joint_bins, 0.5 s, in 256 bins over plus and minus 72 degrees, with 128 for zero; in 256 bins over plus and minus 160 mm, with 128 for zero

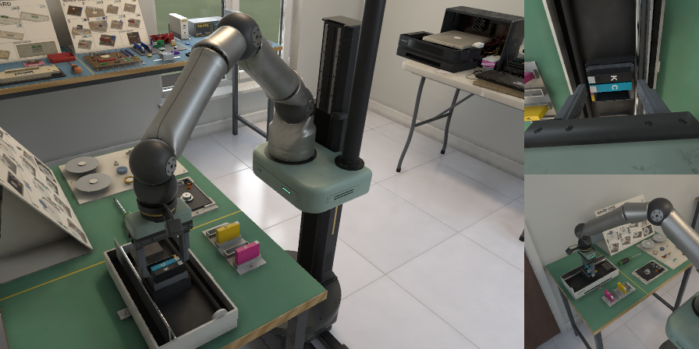R joints -22 44 11 75 -9 62 -56, 590 298 93, 0 0 -100, 100 0 0, 74. Torso joints 457. Camera 805 908 677, -50 -69 -52, -82 57 3

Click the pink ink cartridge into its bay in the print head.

128 127 128 127 128 130 128 178 128
